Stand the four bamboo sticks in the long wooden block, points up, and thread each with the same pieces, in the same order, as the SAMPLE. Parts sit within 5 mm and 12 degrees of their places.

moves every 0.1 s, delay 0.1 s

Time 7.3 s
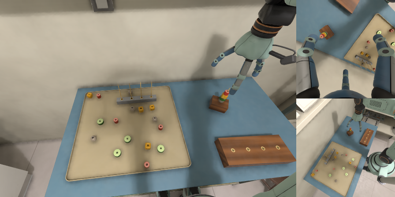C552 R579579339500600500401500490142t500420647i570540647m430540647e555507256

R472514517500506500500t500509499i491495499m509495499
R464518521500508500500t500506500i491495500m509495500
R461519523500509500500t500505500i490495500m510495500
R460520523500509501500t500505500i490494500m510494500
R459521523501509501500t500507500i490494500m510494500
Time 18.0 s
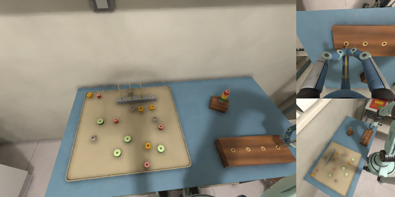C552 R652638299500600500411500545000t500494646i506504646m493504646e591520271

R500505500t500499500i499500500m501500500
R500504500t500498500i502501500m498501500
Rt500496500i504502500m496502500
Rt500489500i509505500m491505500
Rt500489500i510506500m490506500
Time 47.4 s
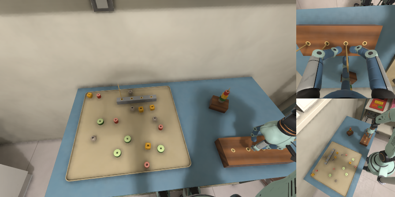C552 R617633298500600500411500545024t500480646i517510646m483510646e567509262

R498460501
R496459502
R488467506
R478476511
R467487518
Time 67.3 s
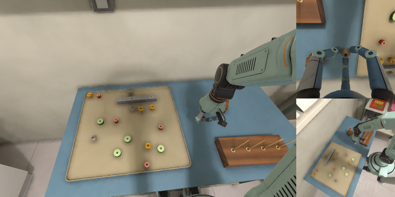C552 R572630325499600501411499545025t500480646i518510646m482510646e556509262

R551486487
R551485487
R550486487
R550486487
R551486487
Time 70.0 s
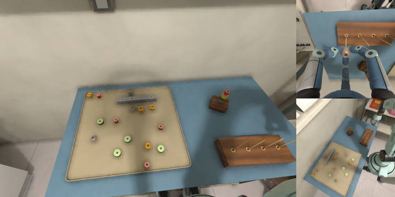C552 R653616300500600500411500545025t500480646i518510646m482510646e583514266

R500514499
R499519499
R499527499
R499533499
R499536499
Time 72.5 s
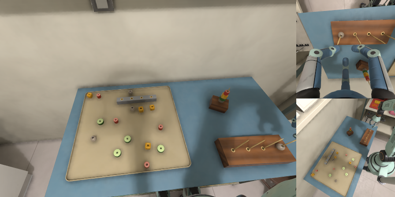C552 R641614303500600500413500550036t500474647i522513647m477513647e574511264

R450503517500508501500
R449505517500507501500
R449506518500507500500
R448508518501507500500
R449510518501507501500
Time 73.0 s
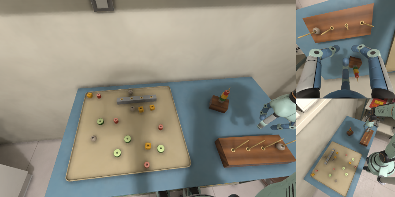C552 R616616312501600499420501561036t500474647i522513647m477513647e564509261

R450511517500507501500
R449511518500508501500
R448511518501508501500
R449511517501507501500
R448511518501507501500
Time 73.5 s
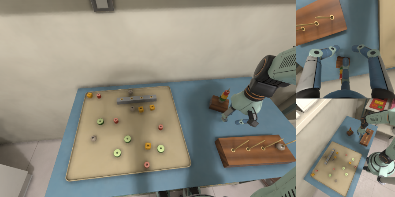C552 R588622321501600500430501571036t500474647i522513647m477513647e557508259

R449511518500507501500
R448512519500507501500
R448512519501507502500
R448511518501507502500
R448511518500507501500
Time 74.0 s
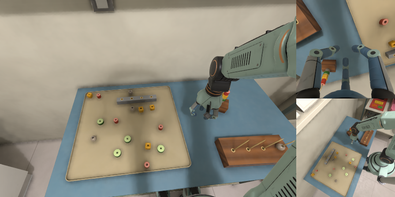C552 R557629332501600500441501581036t500474647i522513647m477513647e554510266

R449511518500507501500
R449511519501507501500
R448512519501508501500
R448512518500508501500
R449511518500507501500
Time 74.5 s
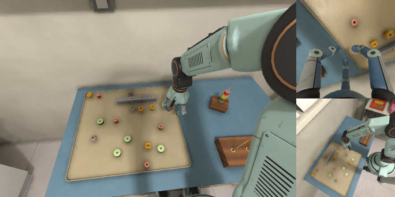C552 R532634341501600500452501587036t500474647i522513647m477513647e548514275

R448512519501507501500
R448512519501507501500
R448512519500507501500
R448512519500507501500
R448512518501507501500
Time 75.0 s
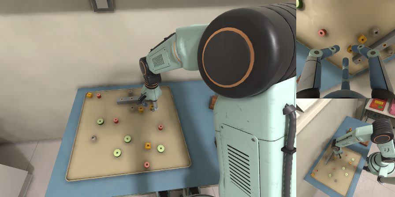C552 R505640351501600499464501593036t500474647i522513647m477513647e536524288

R452511517501507501500
R458510515501506501500
R469507511501504501500
R480505507500502501500
R492502503500501501500
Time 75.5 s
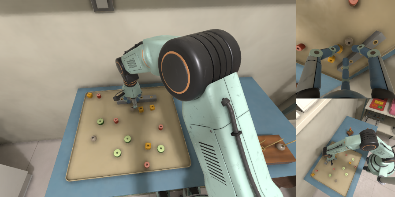C552 R482644359501600500474501596036t500474647i522513647m477513647e522536297

hold
R500500500
hold
hold
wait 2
R499506500
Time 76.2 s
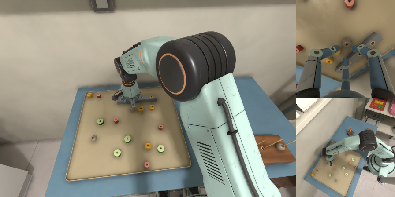C552 R481645359500600500474500597036t500474647i522513647m477513647e522537297

R498514500
R498524500
R498529500
R499525500
R499518500t500505500i495496500m505497500
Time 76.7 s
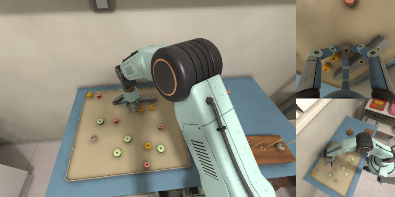C552 R481656359500600500474500597036t500474647i522513647m477513647e519542301

R500511500
R500506500t500505500i495496500m505497500
Ri497498499m502499499
Rt500504498i494497497m506497497
hold
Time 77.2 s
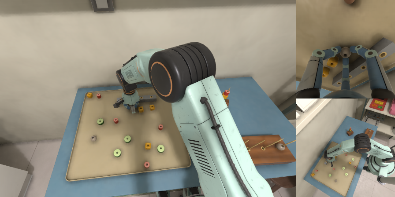C552 R480659359500600500474500597026t500479647i518510647m481511647e519544302

Rt500505498i493496497m507496497
R500499500
R500493500
R500486500m506497498
R502479500
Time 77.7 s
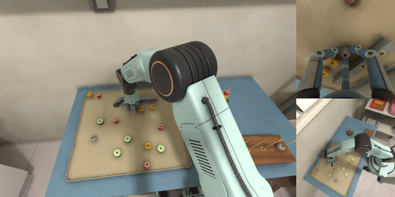C552 R481657359500600500474500597025t500479646i517510647m482510646e519543301

R506475498
R515473495500498500500
R526475491500496500500
R538480486500494500500
R546484483499492500500
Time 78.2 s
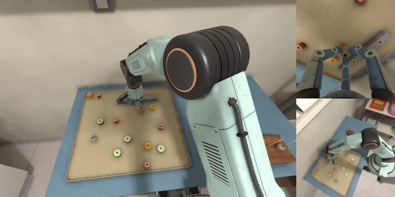C552 R491644355499600501469499595025t500480646i517510647m482510646e528531293

R551486482499492499500
R552488481500492499500
R550488481500492499500
R551487481499492499500
R551488482499492500500
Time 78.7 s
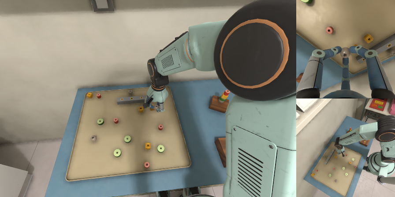C552 R516637346500600501456499590025t500480646i517510647m482510646e540520284

R551488482499492500500
R552487482500492499500
R551488482500492499500
R551488481499492499500
R551488482499492499500
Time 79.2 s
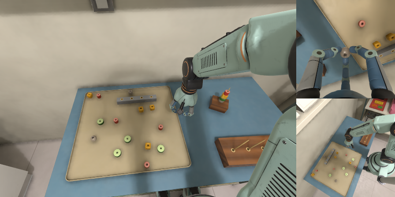C552 R544630335499600501443499582025t500480646i517510647m482510646e551512270

R551488482499492499500
R551487481500492499500
R552487482500493499500
R552488482499492498500
R551488482499492498500
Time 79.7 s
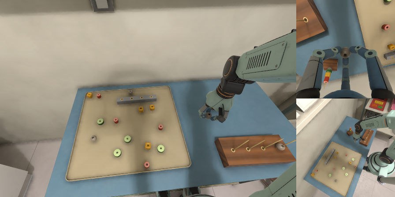C552 R575623324499600500430499571025t500480646i517510647m482510646e555507258

R552488482500492499500
R552488482500492499500
R552487482499492499500
R552487482499492499500t500505498i495496498m505496498
R552488482499492499500
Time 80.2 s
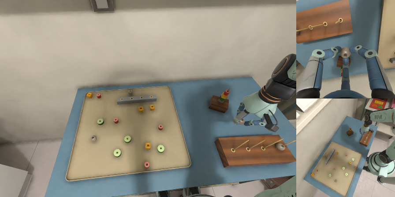C552 R600617314499600500421499561025t500480646i517510647m482510646e557507255

R553490482499492499500
R553492482499492499500
R550493483500493499500
R545495484500493499500
R532497489499495499500
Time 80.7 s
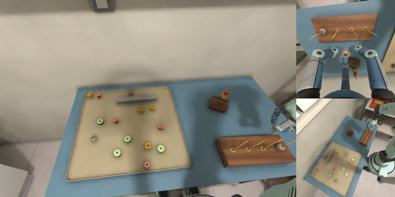C552 R627612304499600501413499549025t500480646i517509647m482510647e564508259

R521498494499497499500
R510499497
hold
R501500500500500499500
hold
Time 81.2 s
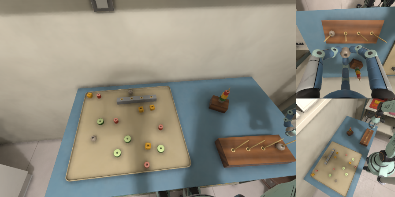C552 R634611302500600500411500546025t500480646i517509647m482510647e569509261

R500500500
hold
hold
R499505497
R499510493
R499514492
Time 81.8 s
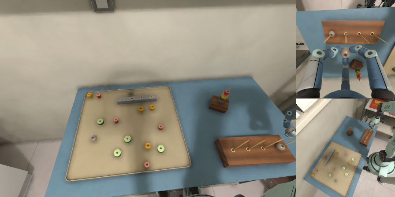C552 R634613301500600500411500545025t500480646i517509647m482510647e569509261

R499515493
R499514496
R500514499
R500519499
R500525499
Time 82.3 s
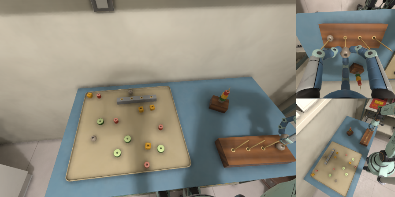C552 R634621298500600500411500545025t500480646i517509647m482510647e571510262

R500532500
R500537500
R500537500
R500534499t500504498i496497498m504498498
R500524499t500501500i499499500m501499500
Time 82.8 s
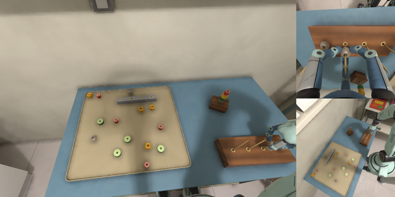C552 R634641298500600500411500545025t500480646i517509647m482510647e581516270

R500516500t500499500i501501500m499501500
R500508500t500497500i503502500m497502500
Rt500495500i504503500m496502500
Ri504502500m496502500
Ri504502500
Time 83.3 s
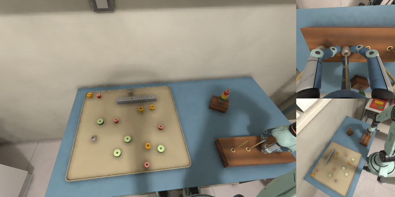C552 R634645298500600500411500546034t500475647i521512647m478512647e584517272

Ri502501500
R500499500
R500494500
R500486500
R500474500
R500464500
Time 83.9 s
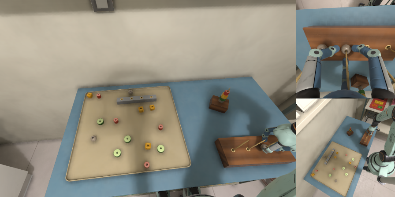C552 R634641298500600500411500546037t500474647i523513647m477513647e580515269

R500459500
R499457501
R494460501
R488464501
R475476502
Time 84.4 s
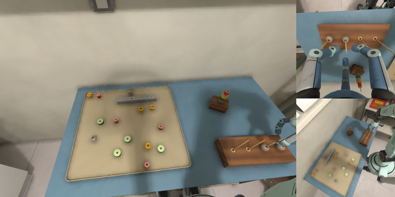C552 R632619298500600500411500546037t500474647i523513647m477513647e568509260

R462488503
R452496504
R448500504
R447502504
R446502504
